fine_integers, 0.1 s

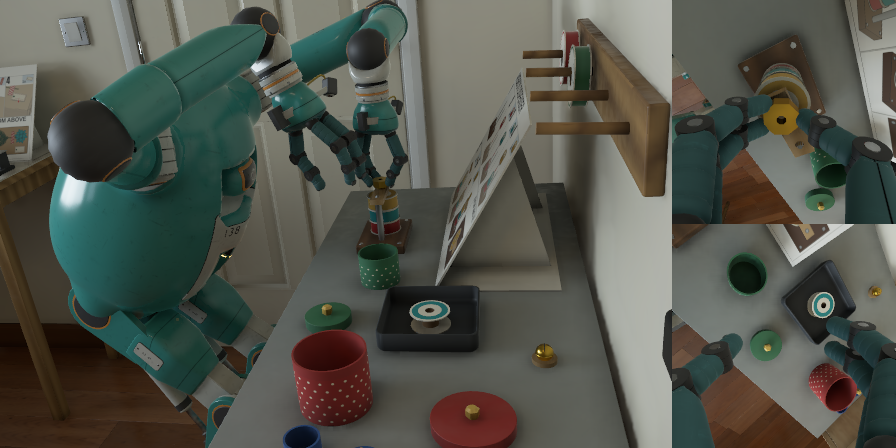R 429 -241 971, 38 1 -92, 80 -50 33, 71, tips 0 -45 145, 12 44 147, -12 43 147. L 438 1 882, 1 -1 -100, 91 -41 1, 20, tips 0 18 145, 12 -18 146, -12 -20 146. Base. Camera 735 -1157 1287, -30 88 -38, 95 28 -12
42909,-24130,97099,25140,14626,5052,7124,0,-4483,14548,1152,4353,14677,-1152,4348,14673,43793,93,88159,26267,16982,-8,1981,0,1819,14466,1152,-1779,14572,-1151,-1965,14591,0,0,0

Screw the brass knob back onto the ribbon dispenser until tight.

42885,-24095,97160,25133,14626,5058,7150,0,-4474,14546,1151,4305,14668,-1152,4338,14674,43751,196,88251,29545,10400,45,479,0,-1156,12831,1151,466,13611,-1151,492,13532,-4,4,1
